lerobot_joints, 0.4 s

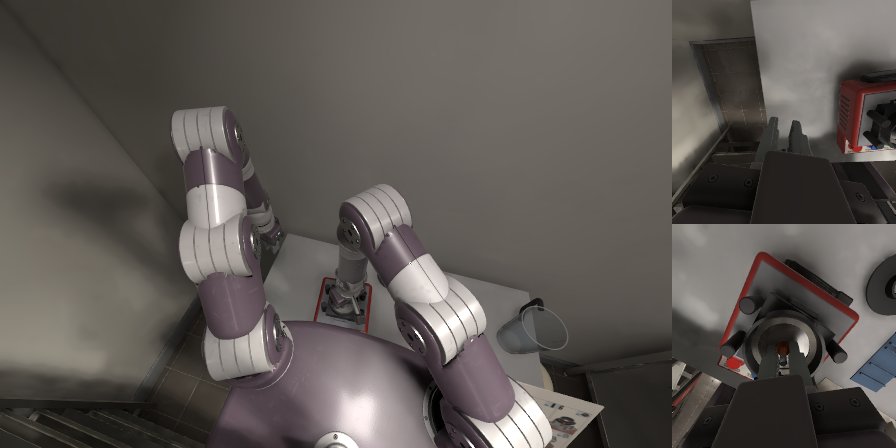R joints -49 59 -1 120 -1 -3 4, 290 72 164, 4 5 -100, 72 -70 0, 16. L joints 26 39 8 118 -1 15 -39, 368 341 251, 0 0 -100, -24 -97 0, 17. Torso joints 900. Base. Camera 13 23 967, 57 16 -81, 28 -96 0
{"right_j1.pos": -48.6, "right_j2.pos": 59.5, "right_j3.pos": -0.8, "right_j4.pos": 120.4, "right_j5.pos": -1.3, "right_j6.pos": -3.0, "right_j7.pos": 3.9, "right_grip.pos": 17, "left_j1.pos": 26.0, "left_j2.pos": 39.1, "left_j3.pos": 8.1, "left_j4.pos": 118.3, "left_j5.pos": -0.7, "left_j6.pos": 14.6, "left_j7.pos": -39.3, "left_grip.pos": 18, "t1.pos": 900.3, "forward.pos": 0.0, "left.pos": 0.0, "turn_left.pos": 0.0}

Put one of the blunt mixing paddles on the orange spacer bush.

{"right_j1.pos": -48.6, "right_j2.pos": 58.6, "right_j3.pos": -0.9, "right_j4.pos": 120.8, "right_j5.pos": -1.5, "right_j6.pos": -2.5, "right_j7.pos": 4.1, "right_grip.pos": 33, "left_j1.pos": 26.0, "left_j2.pos": 39.1, "left_j3.pos": 8.1, "left_j4.pos": 118.3, "left_j5.pos": -0.7, "left_j6.pos": 14.5, "left_j7.pos": -39.3, "left_grip.pos": 18, "t1.pos": 900.4, "forward.pos": 0.1, "left.pos": 0.0, "turn_left.pos": 0.0}
